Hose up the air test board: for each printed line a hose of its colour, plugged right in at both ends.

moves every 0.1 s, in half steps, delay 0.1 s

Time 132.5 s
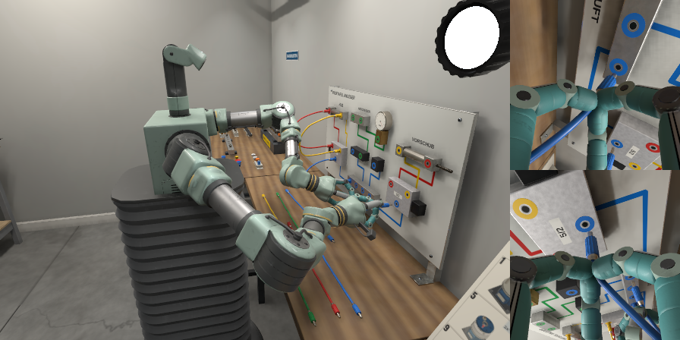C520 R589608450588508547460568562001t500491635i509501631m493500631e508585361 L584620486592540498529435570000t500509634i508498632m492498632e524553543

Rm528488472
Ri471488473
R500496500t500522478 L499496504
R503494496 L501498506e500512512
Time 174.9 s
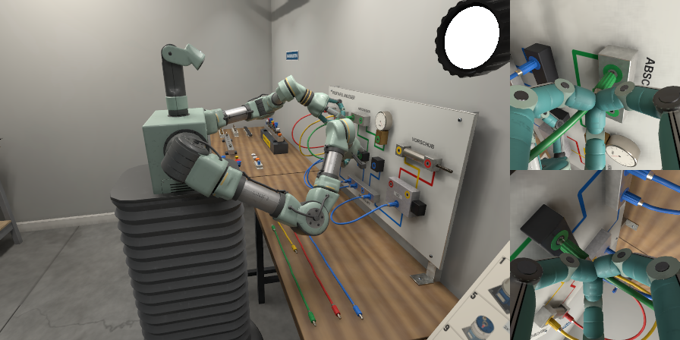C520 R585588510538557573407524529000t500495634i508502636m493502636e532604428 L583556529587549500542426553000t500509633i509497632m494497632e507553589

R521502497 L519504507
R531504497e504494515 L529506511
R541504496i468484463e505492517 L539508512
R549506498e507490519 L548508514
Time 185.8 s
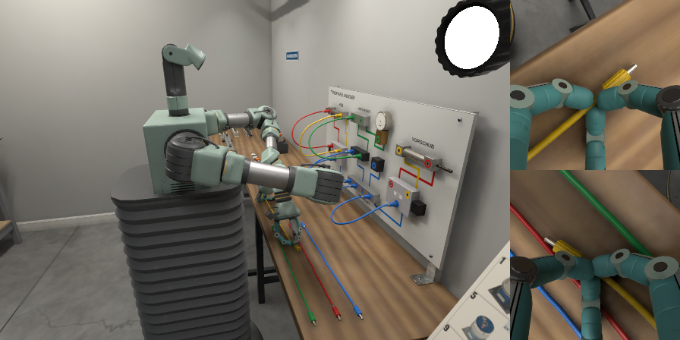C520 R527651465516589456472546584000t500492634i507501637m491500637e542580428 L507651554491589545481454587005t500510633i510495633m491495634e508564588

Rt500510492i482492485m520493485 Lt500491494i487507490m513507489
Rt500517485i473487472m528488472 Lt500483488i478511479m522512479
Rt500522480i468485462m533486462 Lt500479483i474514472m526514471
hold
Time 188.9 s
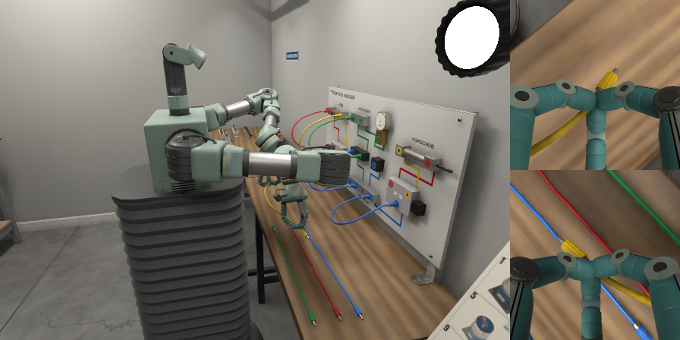C520 R534632463516590460468543584000t500493634i507501636m492500636e544565423 L513625541506592539492462592000t500509634i508497632m493497632e511543582

R546422451522466487500 L549424394482526483500
R545418460520470487500 L536426386489526482500
R541418470519472485500 L525430380495526479500
R537420482515476484500 L514434375502528476500
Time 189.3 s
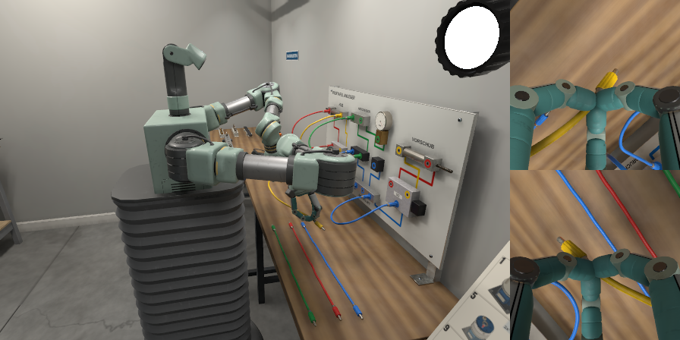C520 R542620456527593475455535582000t500493634i507501636m492500636e540562404 L522613524521594529503470595000t500509634i508497632m493497632e513536575

R536422491513478482500e481492452 L508436374508528475500e517438355
R536426500511478480500 L506438373514530474500e508440345
R538430504511476480500 L509436378519532473500e496444347
R544434503513474480500 L520432384519534473500e485450362
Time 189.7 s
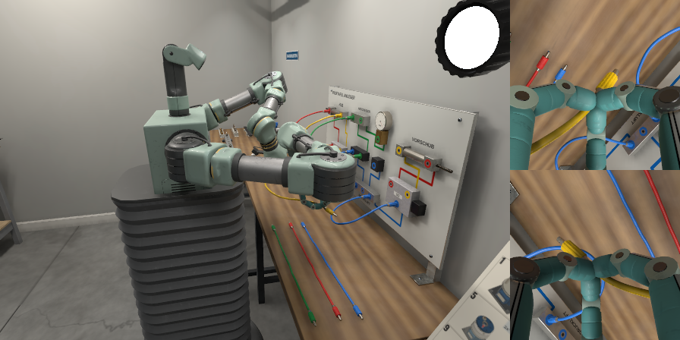C520 R549608455539591487448533578000t500493634i507501636m492500636e537559394 L525603503538588529513464592000t500509633i508497632m493497632e517525552

R549438500515472480500 L531430392519536473500e481460388
R554444492517470480500 L546426402515536472500e484476421
R559450483521466481500 L561422410511538471500e492492450
R563458473523464481500 L572420418506538473500e503508480
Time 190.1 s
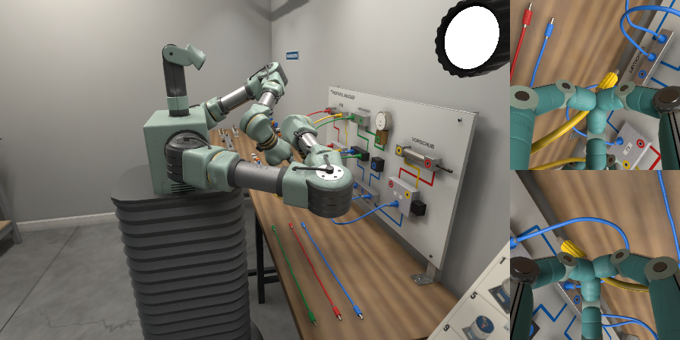C520 R558598455549587503439532572000t500493634i507501636m492500636e534564388 L532592485556578528525452584000t500509633i508497632m493497632e514517531

R564466464525464482500 L579420423500538474500e512524498
R565476458525466482500 L581422426496536473500e519538505
R564484453525466480500 L583424424494536471500e525552508
R560490453528466478500e429594460 L581430422493536468500e530566505
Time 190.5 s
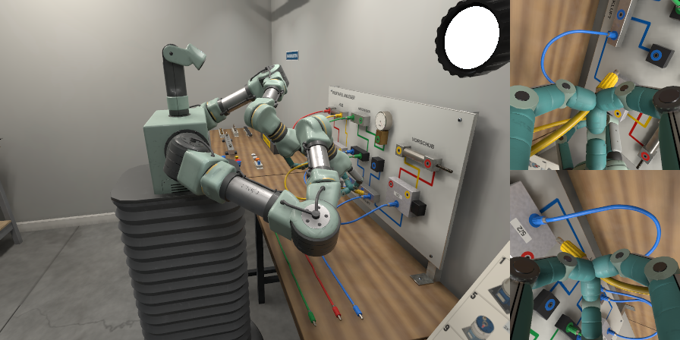C520 R569594450553581525428528563000t500493634i507501636m492500636e526580378 L545579472571568515534447577000t500509633i508497632m493497632e515518529

R558496452528468476500 L581436422491536466500e532582501
R556502456526468474500 L590450427491534466500e536598506
R555510460527470472500 L601464439493532467500
R554514468525470470500 L616480458494526471500
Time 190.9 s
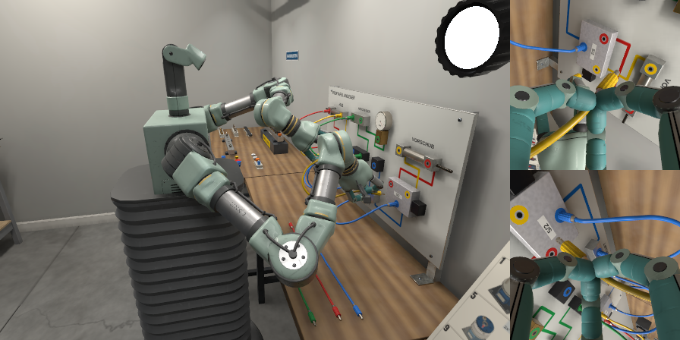C520 R579593443555569547420527554000t500493634i507501636m492500636e515594372 L560569459584555498539443572000t500509633i508497632m493497632e519529529

R550516476523472471500 L625490475496520475500
R543512485518480477500 L617498490497512481500
R533508493 L599498499
R524502500506496491500 L572498503
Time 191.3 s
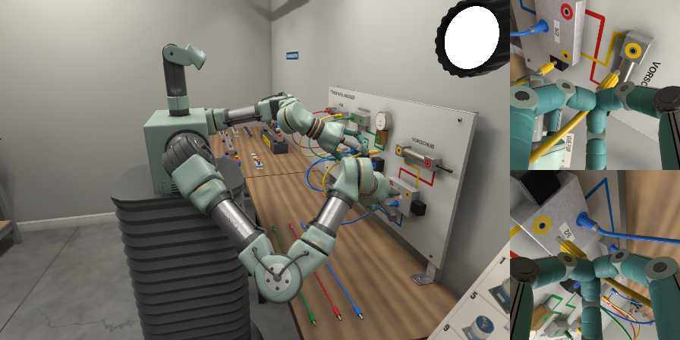C520 R587596440556554563417532546000t500493634i507501636m492500636e507606373 L581567454589544488539439569000t500509633i508497632m493497632e523544531

R516498502 L550498506
L527498506
hold
hold
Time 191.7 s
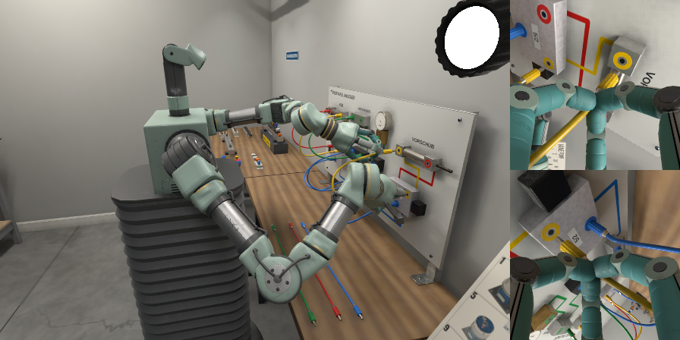C520 R590596440556551565417534545000t500493634i507501636m492500636e508609376 L589567455590542487539439569000t500509633i508497632m493497632e524546531

hold
hold
hold
hold
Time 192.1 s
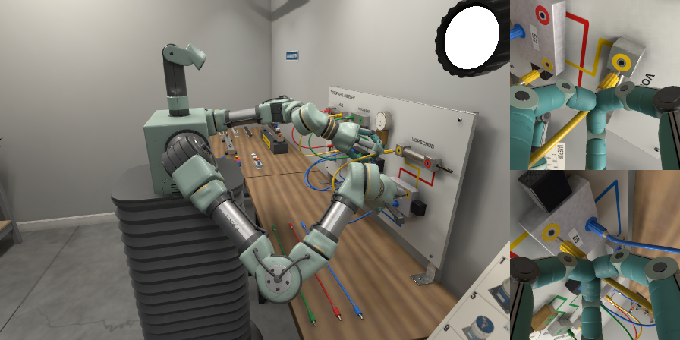C520 R590596440557551565418534545000t500493634i507501636m492500636e508609376 L590567455590542487539439569000t500509633i508497632m493497632e524547532

R495496505 L495498503
hold
hold
L495496503
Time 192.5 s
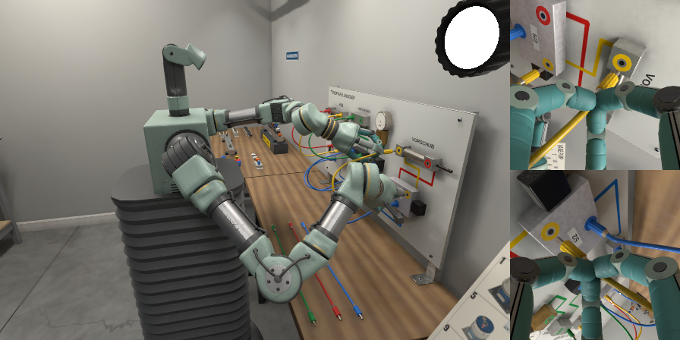C520 R590596440557551565418534545000t500493634i507501636m492500636e508609376 L589568455590542487539439569000t500509633i508497632m493497632e524547532

R498496502 L495496503
hold
hold
R500496498 L501496506
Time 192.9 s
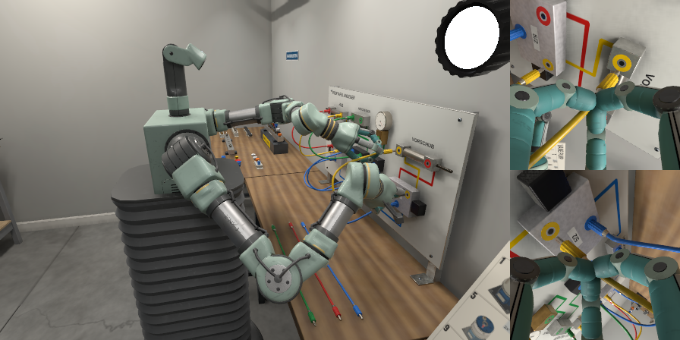C520 R590596440557551565418534545000t500493634i507501636m492500636e508609376 L589568455590542487539439569000t500509633i508497632m493497632e524547532

R503496492 L504498511
R506496487 L508498513
R508498487 L508498513
R507498495 L509498507
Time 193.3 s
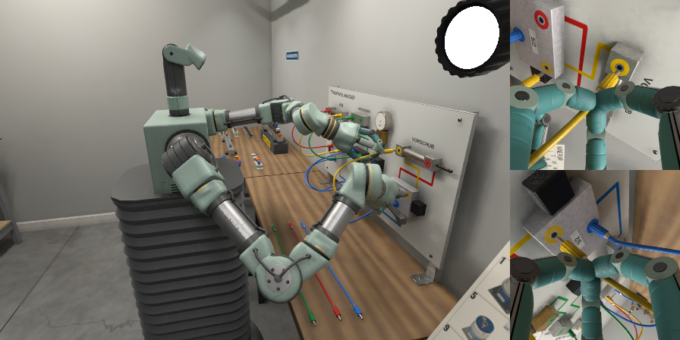C520 R591596439556551565417534545000t500493634i507501636m492500636e508608376 L590568457590542487539439569000t500509633i508497632m493497632e524547533

R508498503 L510498502
R507496509 L509498497
R506496511 L509498497
R506494511500504502500 L508496499500498502500
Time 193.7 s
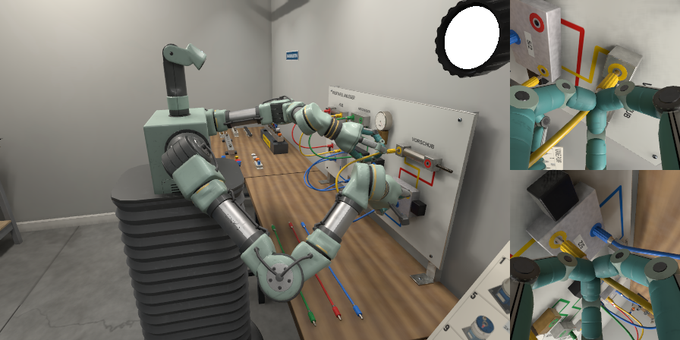C520 R593596439556551565417534545000t500493634i507501636m492500636e509608376 L593568457590542487539439569000t500509633i508497632m493497632e524547533

R509494509499508504500 L510494502499496504500
R511494508499510504500 L512492502499494506500
R513496508499508504500 L515492504499494506500
R513496506 L515494504499494504500
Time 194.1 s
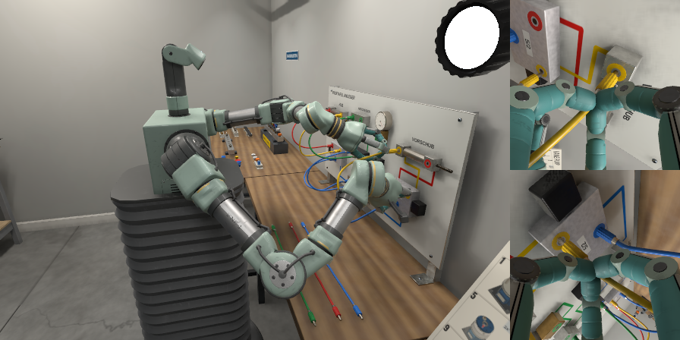C520 R594596440558553562419532548000t500493634i507501636m492500636e510607377 L594567456589544489539440570000t500508633i508497632m493497632e524547531

hold
hold
hold
hold
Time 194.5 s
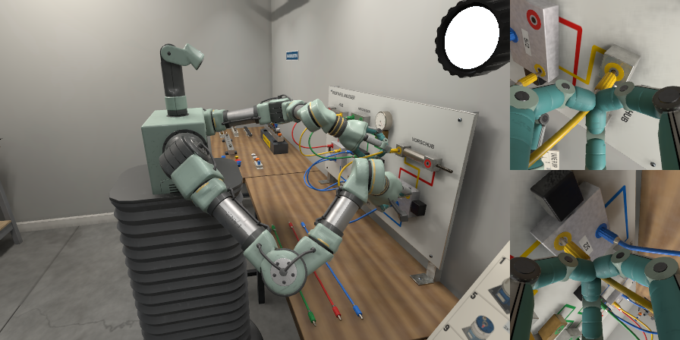C520 R595595440558553562419532549000t500494634i507502636m492501636e512607378 L594567456588546490539441571000t500508633i508496632m493497632e524546529

R518502503e510506516 L518504513
R528504502 L527506519
R538504504 L539508522
R546502503t500520480 L545506523
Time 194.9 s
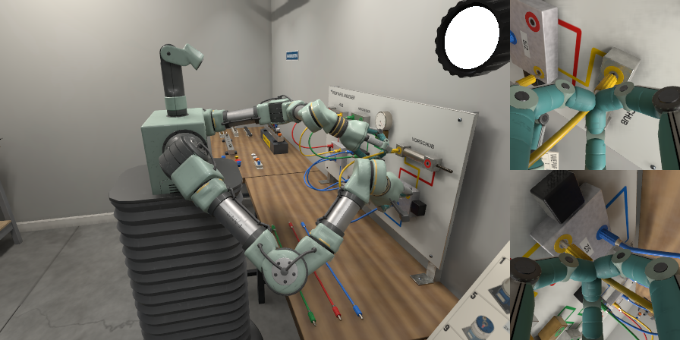C520 R596596441558553562419531549000t500494634i507502636m492501636e512607380 L595567457588546490539441571000t500508633i508496632m493497632e524547529

R552504504i469483464m532484464 L553506523
R559506501498504500500t500517483i470484468m530485468 L559506521t500480481
R557508499t500515484i471483470m530484470 L558508517
Rt500512487i474483475m527484475
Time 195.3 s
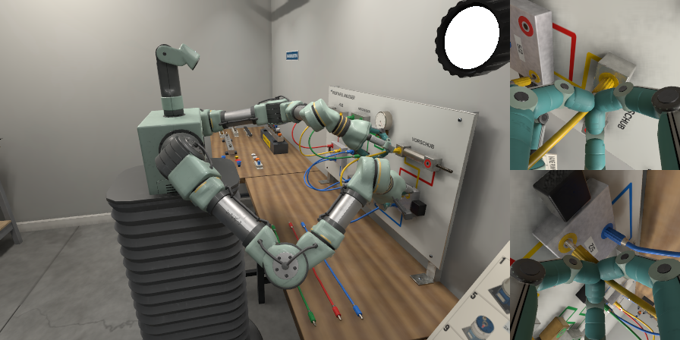C520 R598595443557553563418531548000t500498633i507507636m492506636e515607383 L598567458588546489539441570000t500507633i508495631m493496632e524548529

Rt500508490i476482479m525483479
Rt500505493i479483481m522482481
Rt500506494i483487486m516484485 Lt500482483
Rt500509492i482491485m516488484 Li474517476m526517475
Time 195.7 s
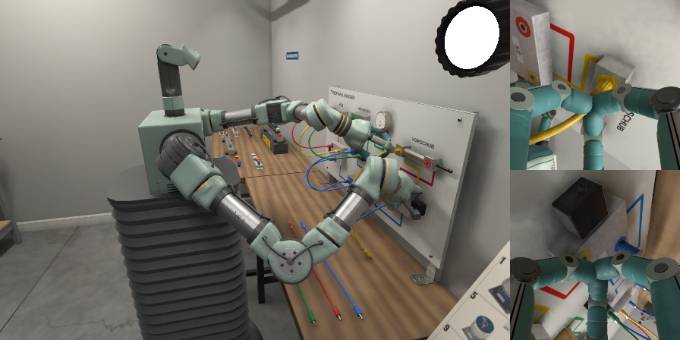C520 R604596441558553561419532549000t500494633i506502635m496505636e518606385 L598567458588546489540441570001t500506631i508493630m493494630e524548529

Rt500510492i481490484m517488483 Lt500483485
Rt500503498i495498495m504495494
R512506502t500502498m503496494
R516508501t500501499i497500497m501497496
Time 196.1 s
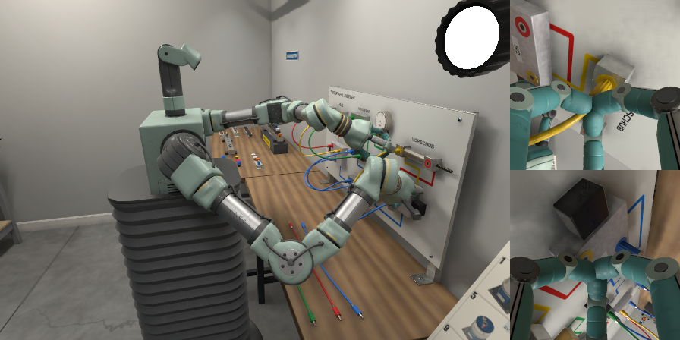C520 R603596441559553561419532550000t500493633i507502636m495505636e518606385 L598567458588546489539441570001t500506631i508493630m493494630e524548530

R516510501t500502498i495499495m503496495
Ri495498495m504495495
hold
hold
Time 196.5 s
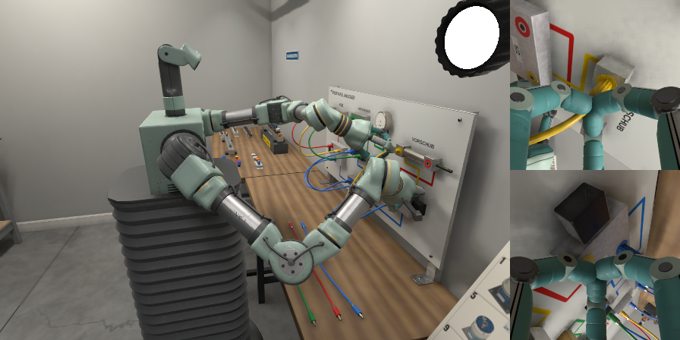C520 R604596441559553561419532550000t500493632i507503634m494505634e518606385 L598567458588546489539441570001t500506631i508493630m493494630e524548530

hold
R482502499 L522506512
R454500495 L505502509
R436498492e456514457 L491500505
R436498492i495498496m503496496 L483496503m526517474
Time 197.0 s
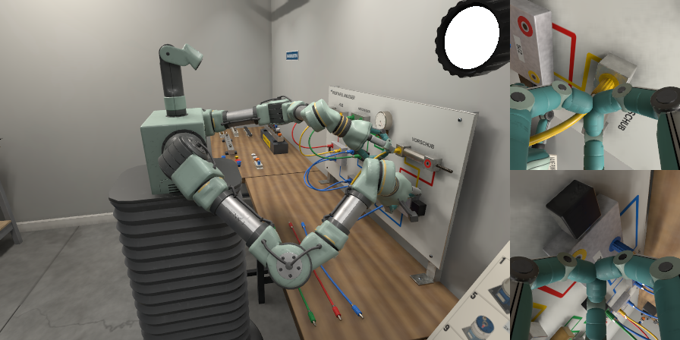C520 R600597440559553561420532550000t500493632i507503634m494505634e516607383 L598567457588546490539441570001t500506632i508494630m493495631e524548530

R448496498 L481496503t500482483
R464494498 L483496503i474516474
R478492501 L488496502m526515472
Rt500501499 Lt500480481i473515472m527515471
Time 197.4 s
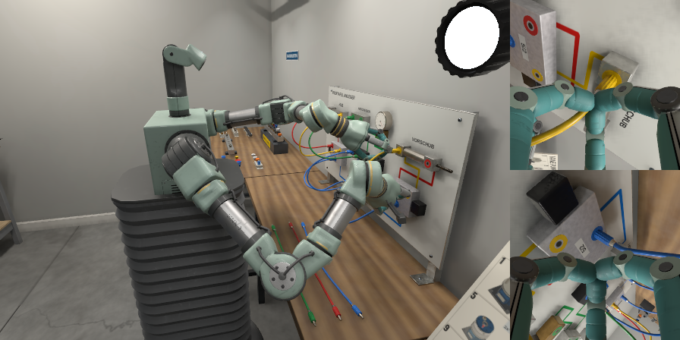C520 R593597439559553561419532550000t500493632i507503634m494505634e510608377 L596567457588546491538441571000t500507633i508496632m493496633e524547530

R491494503i495498496 Lt500480480
hold
Lt500479480i473515471m527515470
hold
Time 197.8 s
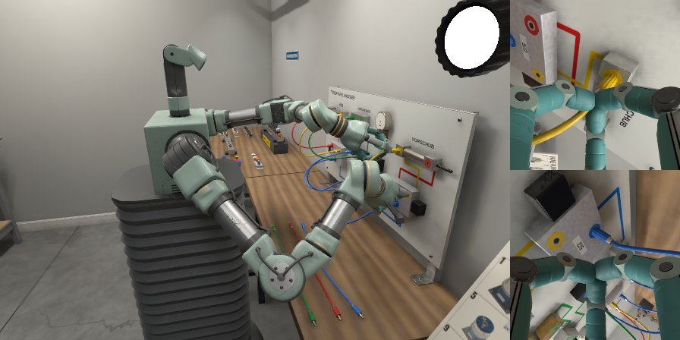C520 R592596439559553561419532550000t500493631i507503634m494504634e509608376 L595567457589546491538440571000t500507634i508496633m493497633e524547530

hold
Ri495499497 Lt500479479
R494494501 Lm528515469
R491492503
R489490502
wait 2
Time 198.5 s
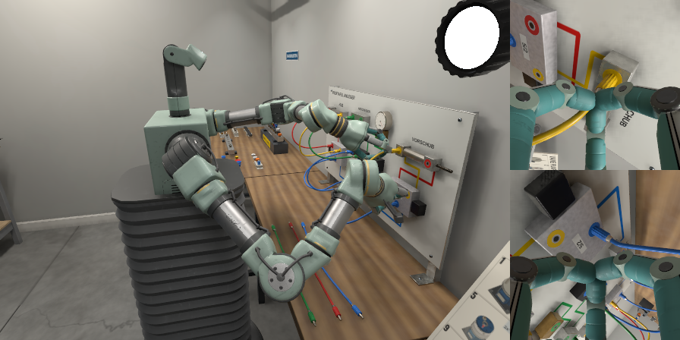C520 R592596439559553561419532550000t500493631i507503634m494504634e509608376 L595567457589546491538440571000t500508634i508496633m493497633e524547530

hold
R484496498503504505500
R471498491506508513500t500499500i498500497m501497497
R454500483511514522500t500493501i504504499m494501499
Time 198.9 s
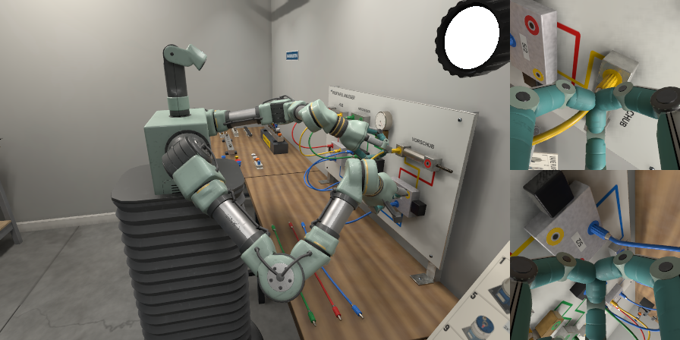C520 R590596439558554561419530551000t500493631i507503634m494504634e509607375 L595567457589546491538440571000t500508634i508496633m493497633e524547530

R443504477515520531500t500487501i510507499m489504499
R435508476519522535500t500488501i510507500m489506500e462482456
R433512477518524537500e460480457
R434516480518524537500t500498500e460482459
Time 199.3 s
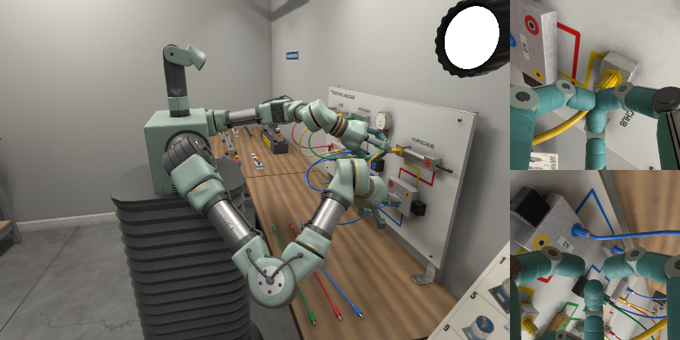C520 R582597435555558559422512561021t500480632i515510633m484508633e504604368 L595567457589546491538440571000t500508634i508496633m493497633e524547530

R438520482518524539500i501500500m499501500e462480462
R442524485518524539500
R443526487518524539500m501500500
R445530489518524537500t500501501
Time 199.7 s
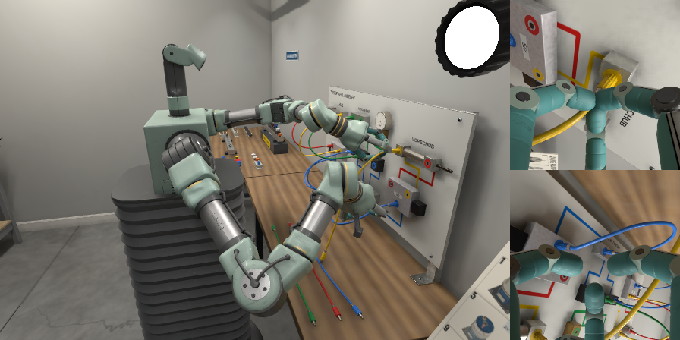C520 R572601431550564558431489571025t500480632i517510633m482510633e497601361 L595567457589546491538440571000t500508634i508496633m493497633e524547530

R447532492518524537500i499499500
R450534494518524537500t500501500
R454536497518524537500
R456538499518524539500
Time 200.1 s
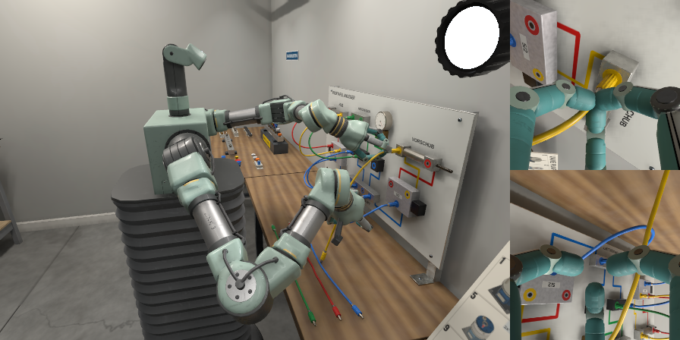C520 R564607429544568558446469578023t500480633i517510633m483510633e490598356 L595567457589546491538440571000t500508634i508496633m493497633e524547530

R457540501518524539500e475504490
R461540502518524539500
R463540504518524537500
R467540505518526537500
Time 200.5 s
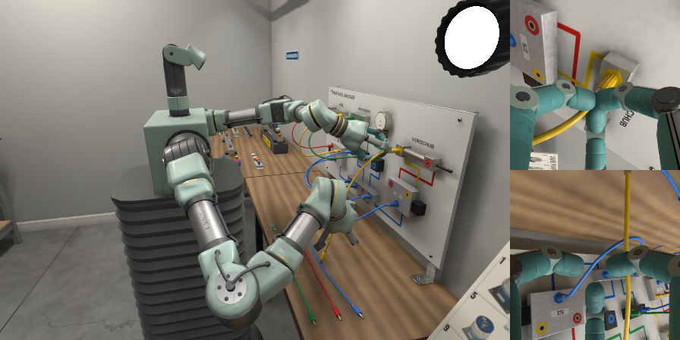C520 R558614429536571560466450580023t500481633i517510633m483510633e486598353 L595567457589546491538440571000t500508634i508496633m493497633e524547530

R469540505518526537500
R470540507518524537500
R474538508518524537500
R478536511518524537500
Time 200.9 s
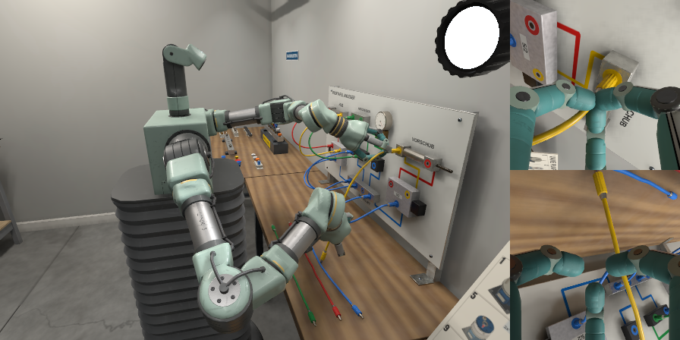C520 R553621430530572563489438577023t500481633i517510633m483510633e482598352 L595567457589546491538440571000t500508634i508496633m493497633e524547530

R480536511518524539500
R484532512518524537500
R484530512518524537500e498518510
R488528512518526537500
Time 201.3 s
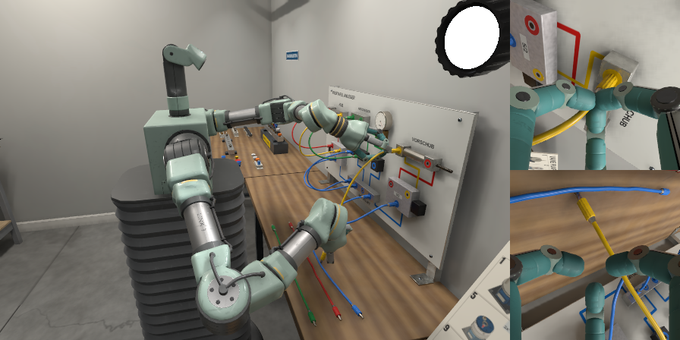C520 R550627431523571566514430570023t500481633i517510633m483510633e481599352 L595567457589546491538440571000t500508634i508496633m493497633e524547530

R490524513518524537500
R494518513517522533500
R496512512514518528500
R498506510511514520500
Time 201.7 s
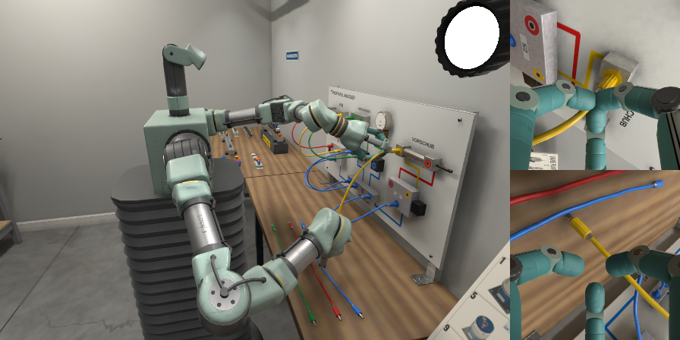C520 R549631433517569570537429560023t500481633i517510633m483510633e480601353 L595567457589546491538440571000t500508634i508496633m493497633e524547530

R499504506506510513500
hold
R496498501501502504500
hold
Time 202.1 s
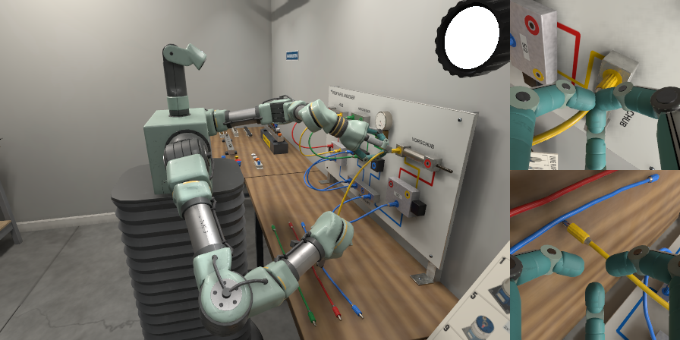C520 R549633434516568572546430555023t500481633i517510633m483510633e481602354 L595567457589546491538440571000t500508634i508496633m493497633e524547530

R496496501
hold
hold
R500508510500500498500
R503518521501498496500
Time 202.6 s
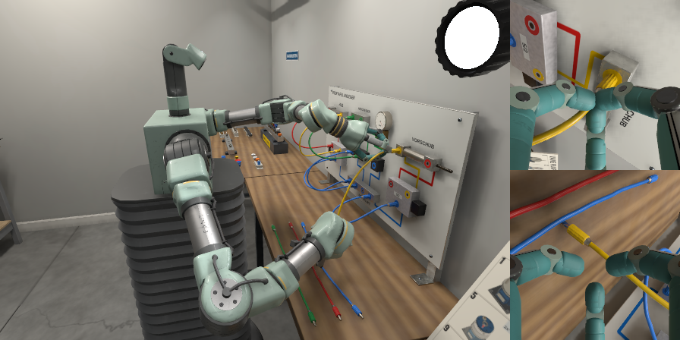C520 R549633434515568572546431555023t500481633i517510633m483510633e481602353 L595567457589546491538440571000t500508634i508496633m493497633e524547530

R505530531501498494500
R506534537501498494500
R504530537
R503524531
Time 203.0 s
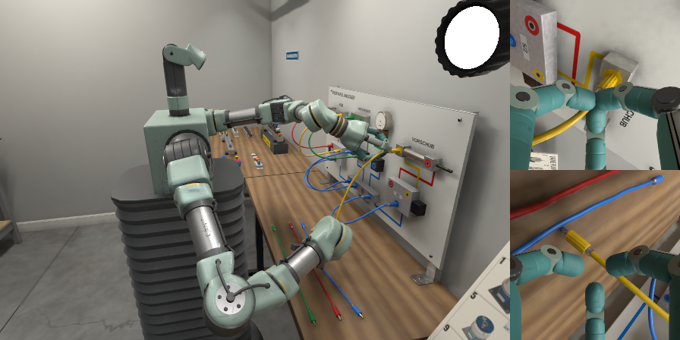C520 R550638439516567573544429555023t500481633i517510633m483510633e482607357 L595567457589546491538440571000t500508634i508496633m493497633e524547530

R502516523
R499510516
hold
R497500504
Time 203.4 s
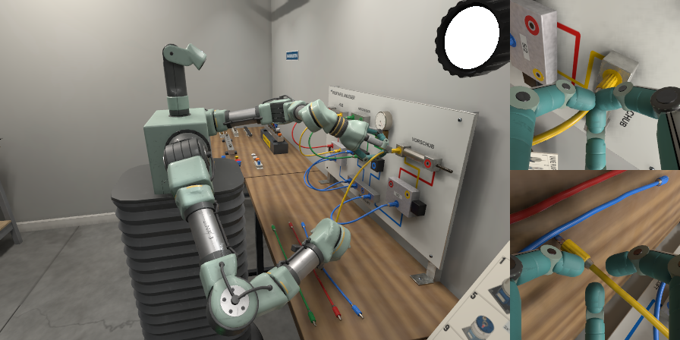C520 R551641442517566573544429555023t500481633i517510633m483510633e483611360 L595567457589546491538440571000t500508634i508496633m493497633e524547530

R498498502
R498498502
hold
hold
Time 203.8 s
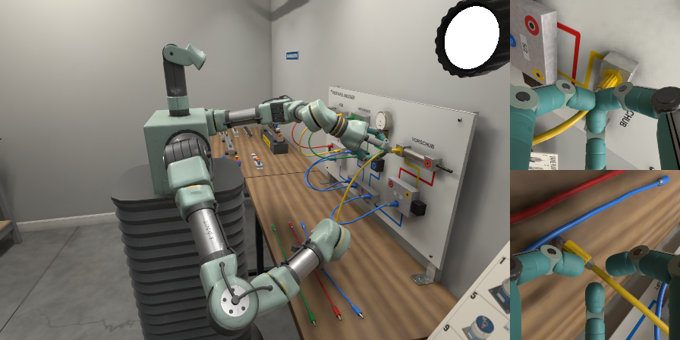C520 R551641442517566573544429555023t500481633i517510633m483510633e483611360 L595567457589546491538440571000t500508634i508496633m493497633e524547530

Rt500505500i495497500m505497500
hold
Ri495497500m505497500
Rt500504500i495497499m505497499
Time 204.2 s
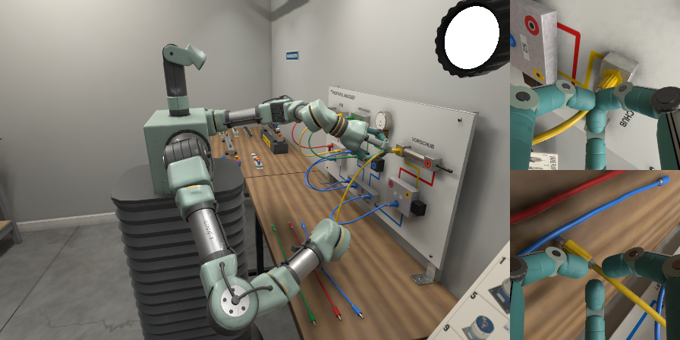C520 R551641442517566573544429555014t500485632i513507633m487507633e483611360 L595567457589546491538440571000t500508634i508496633m493497633e524547530

Rt500504500i495497499m505497499
Rt500504500i495497500m505497500
Rt500504500i496498500m504498500
Rt500505500i496498500m504498500
